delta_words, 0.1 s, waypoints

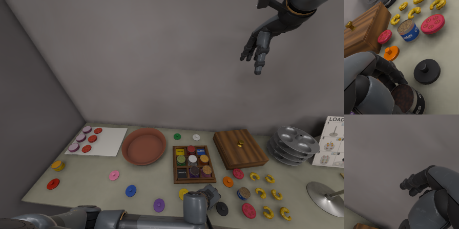R 259 147 412, 0 100 0, 14 0 99, 96, tips 17 -13 122, 29 106 123, 6 107 125, -18 107 121. L 167 683 148, 0 100 0, -80 0 -60, 41, tips 17 -20 123, 26 -77 125, 6 -77 124, -13 -41 60. Base. Camera 725, 0 67 74, 100 0 0

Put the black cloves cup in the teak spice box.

R down 1 L up 20 tipaway 0 close 15t502480496i499511498m500511498r500500500 B500500500
